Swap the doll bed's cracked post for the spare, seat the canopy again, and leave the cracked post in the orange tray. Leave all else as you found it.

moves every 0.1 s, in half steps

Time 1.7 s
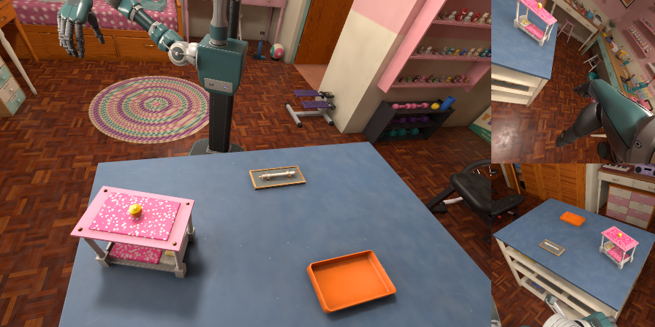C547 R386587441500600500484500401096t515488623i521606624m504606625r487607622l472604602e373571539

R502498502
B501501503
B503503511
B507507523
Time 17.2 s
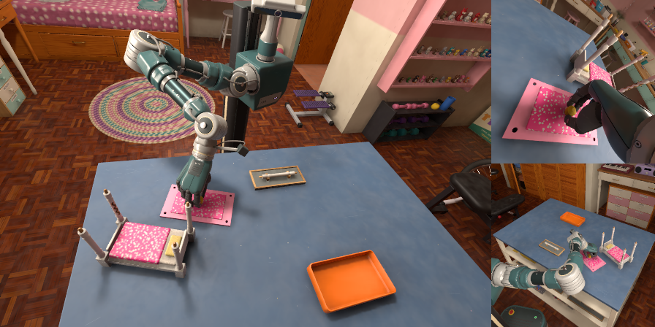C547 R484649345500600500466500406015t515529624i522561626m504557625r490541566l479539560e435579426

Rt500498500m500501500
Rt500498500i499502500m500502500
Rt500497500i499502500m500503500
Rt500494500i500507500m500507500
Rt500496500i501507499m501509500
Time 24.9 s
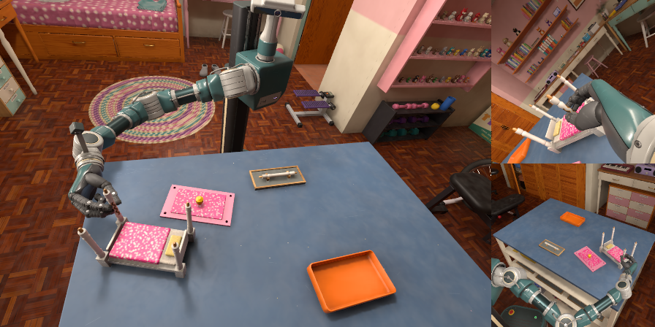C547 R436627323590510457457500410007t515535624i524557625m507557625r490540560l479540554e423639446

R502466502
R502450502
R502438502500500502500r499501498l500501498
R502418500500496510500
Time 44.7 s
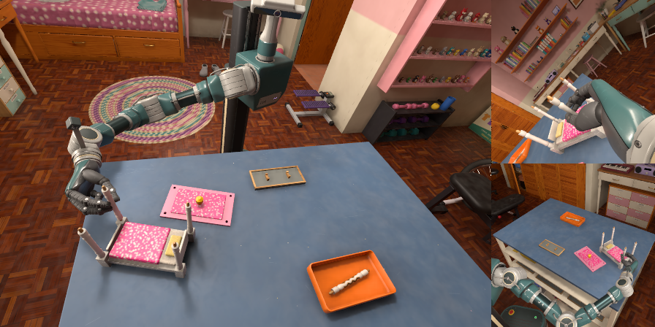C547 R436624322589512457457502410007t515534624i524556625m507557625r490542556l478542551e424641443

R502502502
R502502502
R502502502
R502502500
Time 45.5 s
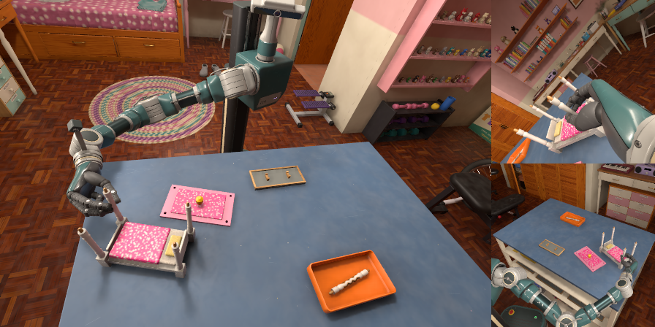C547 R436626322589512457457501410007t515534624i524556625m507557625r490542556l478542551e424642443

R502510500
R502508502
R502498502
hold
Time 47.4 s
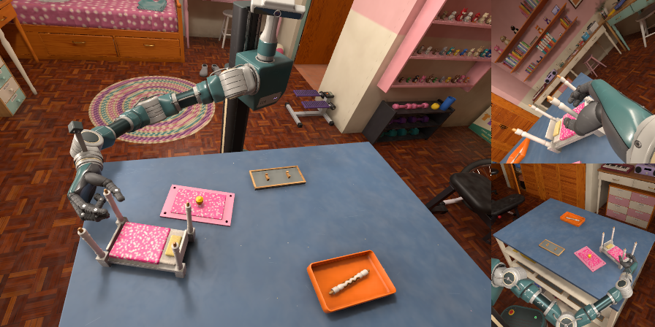C547 R436627322589512457456501410031t515524624i524570625m507570625r490540562l478540555e425643443

Rm499501500r500499503
Rr500500502l501499503
R492494508r500500502
R474484516l500500501
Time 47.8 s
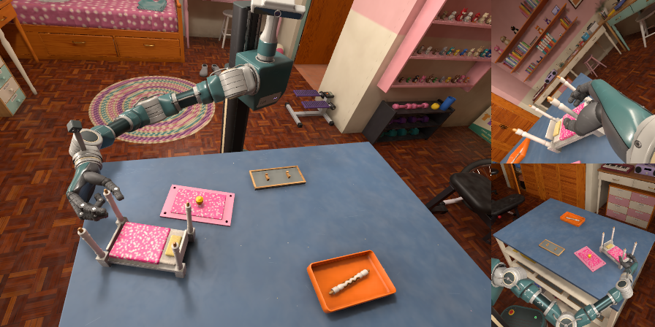C547 R435626323589512457456502410032t515523624i524570625m506571625r490540565l479539559e425643444

R466464518502500506500
R474440516506498514500
R486418510510498524500
R498404504512496530500
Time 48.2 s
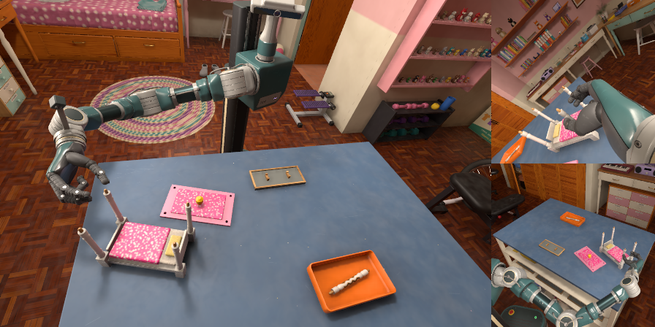C547 R429613326588525459457501410032t515523624i524570625m506571625r490540566l479539559e422634443

R510410502514496534500
R518426504514498534500
R528448508514498534500
R540470512514496534500
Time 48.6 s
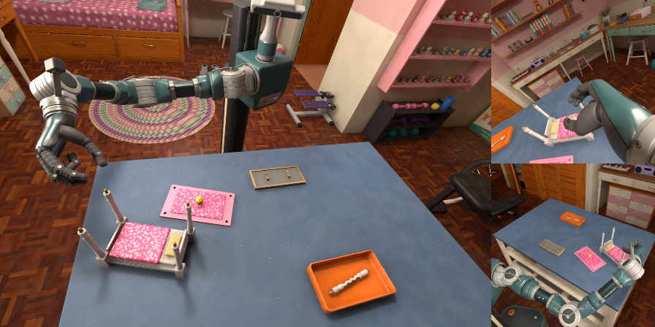C547 R433600327579550465459500409032t515523624i524570625m506571625r490540566l479539559e422621437

R550490515514496534500e502478490
R556504517514498534500e500484496
R562516519514498534500e500488500
R566526521514496536500
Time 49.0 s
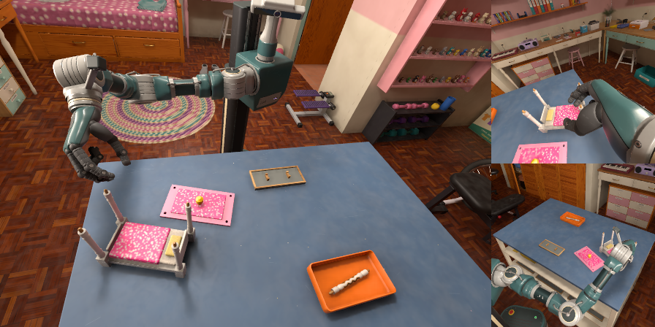C547 R444603331564572472461499408032t515523624i524570625m506571625r490540566l479539559e422617437

R570532521514496534500
R572540521514498534500
R574546523514498534500
R578548523516496534500
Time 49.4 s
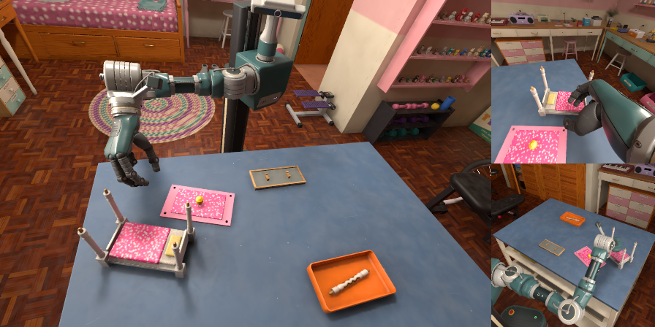C547 R459613336544588481463498407032t515523624i524570625m506571625r490540566l479539559e421613437

R578550523516496534500
R578552523516496534500e512492466
R576554523514496534500
R574552521514498534500
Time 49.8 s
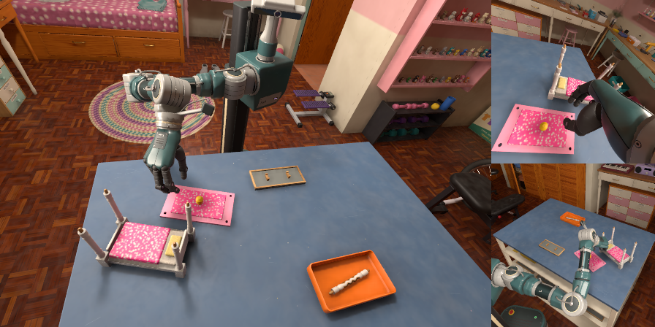C547 R474625341520598491466499406032t515523624i524570625m506571625r490540566l479539559e424611431

R566548519514498530500
R556542517512498526500
R540534512508498520500
R526524510506498514500
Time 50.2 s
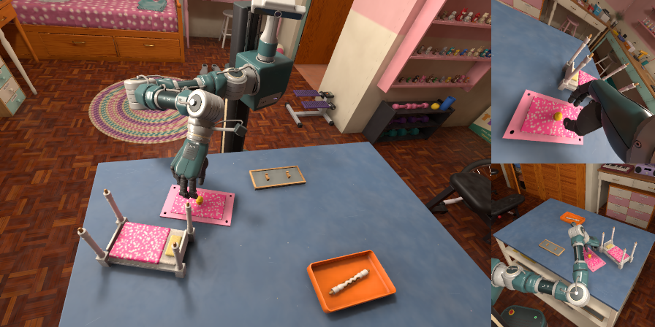C547 R484633344503600499467500406032t515523624i524570625m506571625r490540566l479539559e429610421

R514514506504498508500
R506506504502500504500
hold
hold
hold
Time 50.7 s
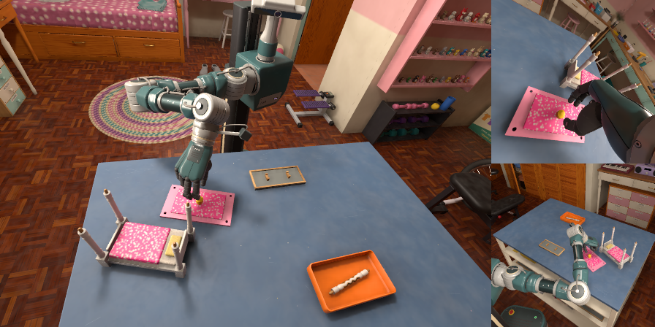C547 R485635345500600500467500406032t515523624i524570625m506571625r490540566l479539559e430611419

R500516502500498500500
R502536500
R502548502
R500546502
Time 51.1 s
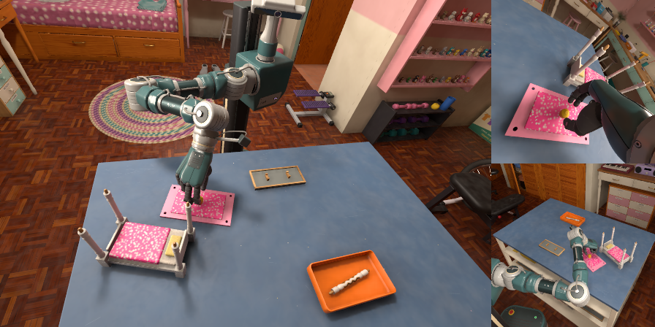C547 R485642344500600500468500405032t515523624i524570625m506571625r490540566l479539559e429610420

R500538502
R500528502
R500516502
hold
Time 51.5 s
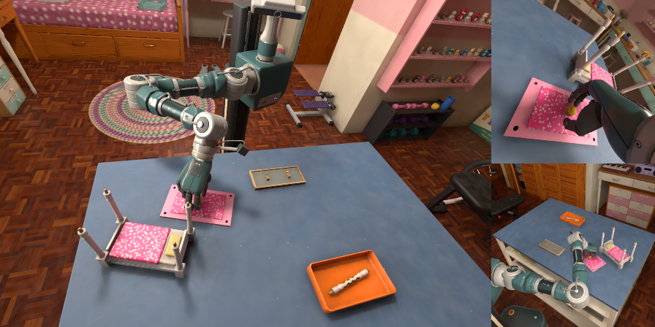C547 R485648344500600500468500405032t515523624i524570625m506571625r490540566l479539559e428609422

hold
hold
Rt501508500i498496500m498496501
hold
Ri499496500m498495500
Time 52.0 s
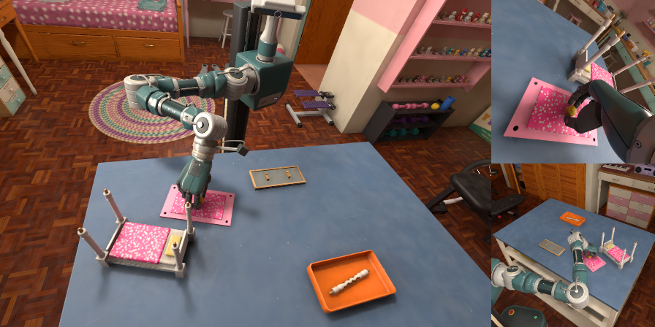C547 R485648344500600500468500405023t516529625i522567625m504567626r490540566l479539559e428609422

Rt500504500i500496500m499494499
Rt500505499i500496500m500494498
Rt500506499i499496500m500494498
Rt500506499i499496500m500494499
hold
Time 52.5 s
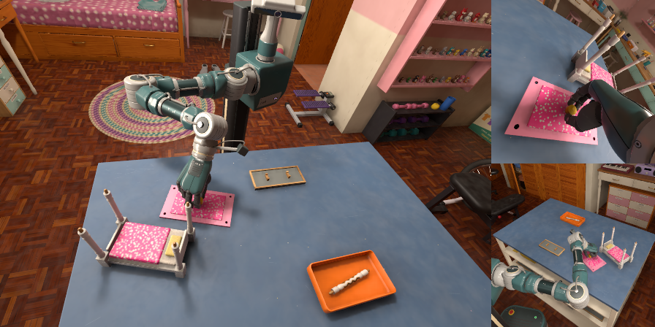C547 R485648344500600500468500405015t516532625i522563626m503560625r490540566l479539559e428609422

Rt500506498i500496500
Rt499505499i500495500m501496499
Rt499504498
R502500504
R502496504
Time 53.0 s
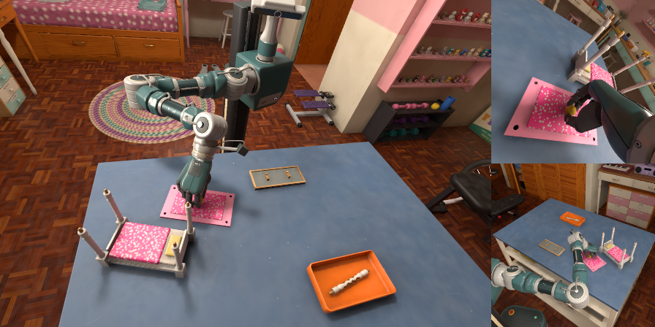C547 R485648344500600500468500405015t516530624i522562627m504559625r490540566l479539559e428609422

R502476502500498500500
R502452502
R500426502
R500408502
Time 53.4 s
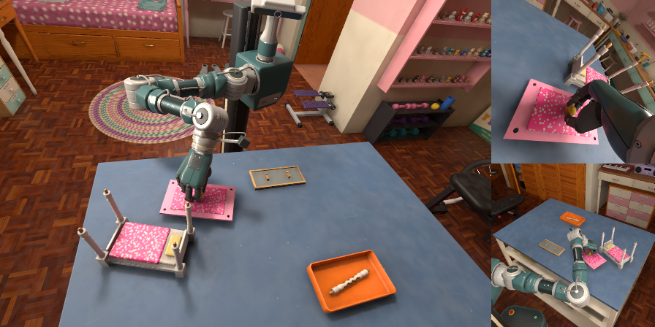C547 R485639344500600500469500405015t515530624i522562627m504559625r490540566l479539559e429610420

R502396502
R500390502
R496388498
R492394492
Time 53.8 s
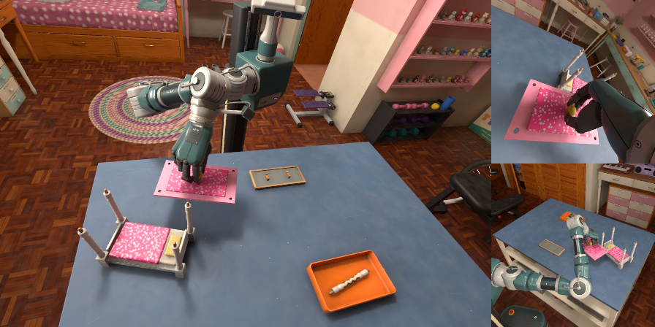C547 R485616344500600500468500405015t515530624i522562627m504559626r490540566l479539559e436612411

R486418484e542498454
R482444478
R480456476500502500500
R478456472
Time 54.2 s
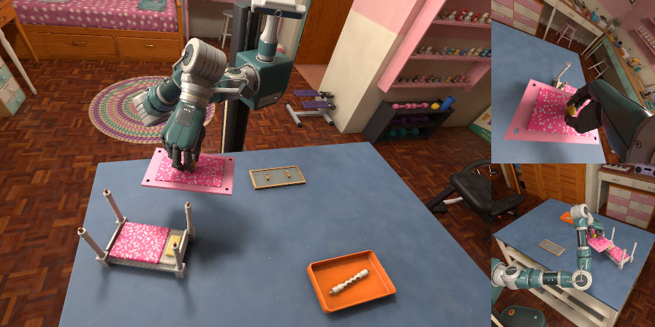C547 R481603339500600501468501405015t515530624i522562627m504559626r490540566l479539559e443610403

R462452454e516470490
R447458433
R435468419498500500500
R435480415
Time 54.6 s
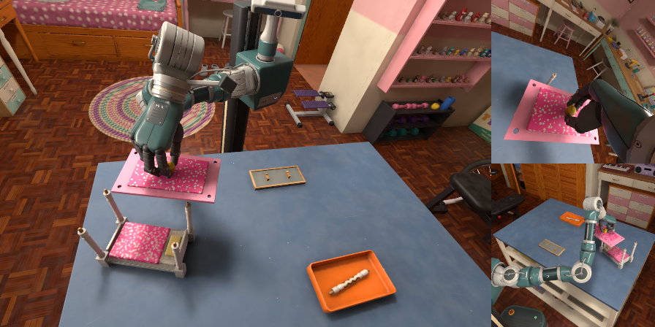C547 R471594325500600501468501405015t515530624i522562627m504559626r490540566l479539559e448604398

R435488415
R437494417
R443506427
R455516442496502500500e526474488
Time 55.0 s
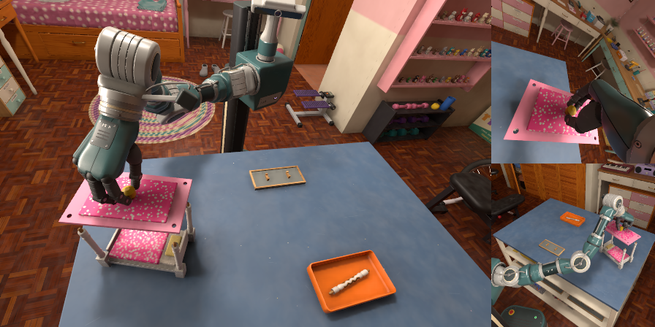C547 R457593308500600502468502405015t515530624i522562627m504559626r490540566l479539559e457598393

R470524466e508494496
R486524486
R496518496
hold
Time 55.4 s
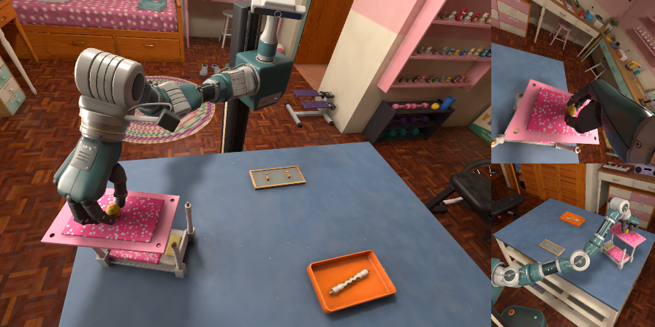C547 R453598302500600500467500406015t515530624i522562627m504559626r490540566l479539559e458598393

hold
hold
hold
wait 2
R510500514498502500500
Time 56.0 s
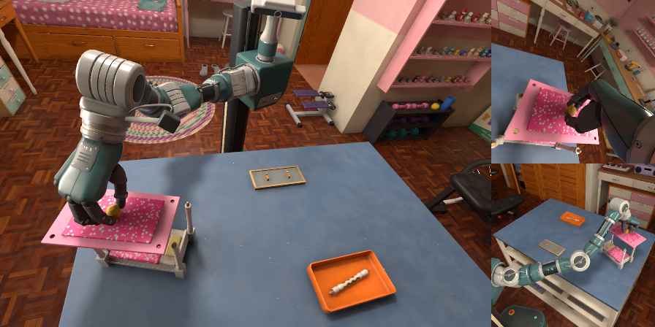C547 R453598302500600500467500406015t515530624i522562627m504559626r490540566l479539559e457598393

R522502526496504502500
R526506530494506502500
R524508528494506500500
R518512520496504500500
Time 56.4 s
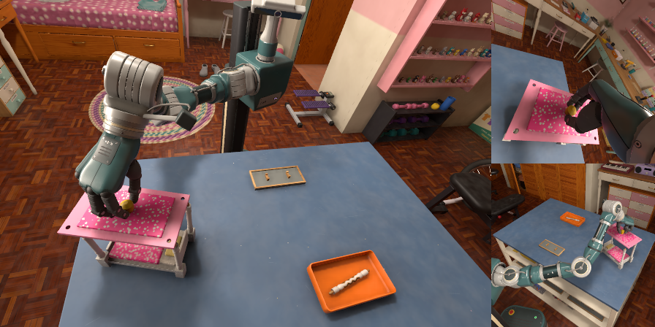C547 R458600307499600496464496407015t515530624i522562627m504559626r490540566l479539559e451603396

R510514514498502500500
R504510508
hold
hold
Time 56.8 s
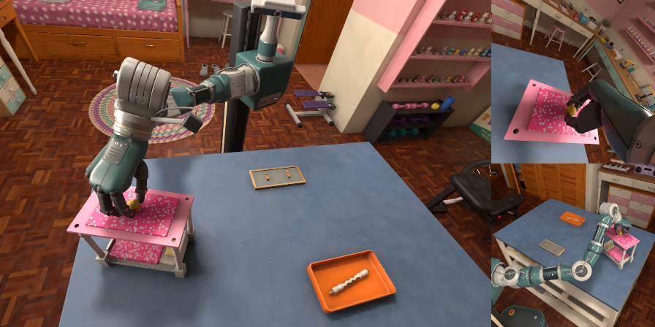C547 R459602308499600495463495407015t515530624i522562627m504559626r490540566l479539559e449605398

hold
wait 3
R500502502
R500506502
R500508504
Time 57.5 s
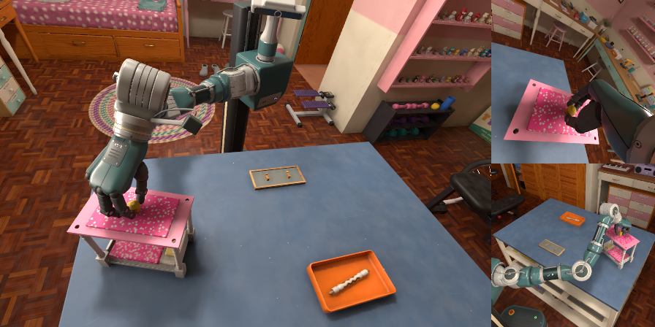C547 R459603308499600495463495407015t515530624i522562627m504559626r490540566l479539559e449606398

R500508504
R500508504
R502508502
R502508502
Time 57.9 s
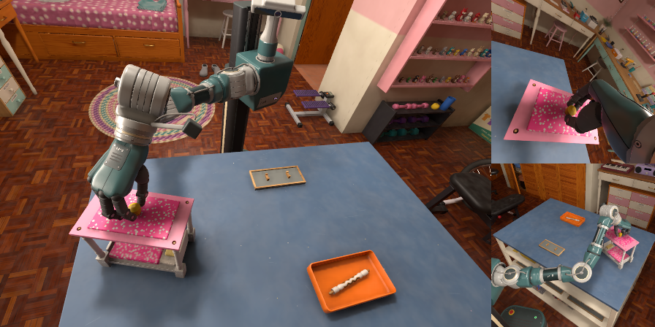C547 R459605308499600495463495407015t515530624i522562627m504559626r490540566l479539559e448607398

R500508504
R500504504
R500496502
R500498502
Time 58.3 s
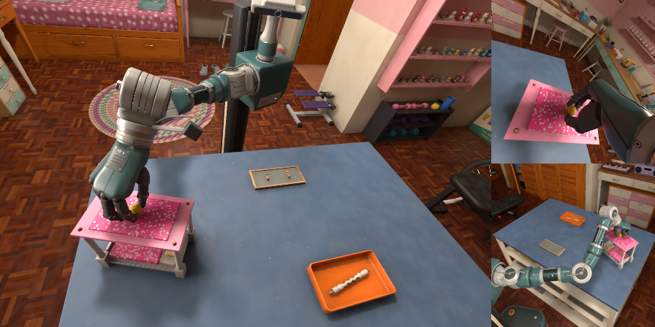C547 R459606308499600495463495407015t515530624i522562627m504559625r490540566l479539559e447607399

hold
hold
hold
hold
Rt499501500i500497499m500498499
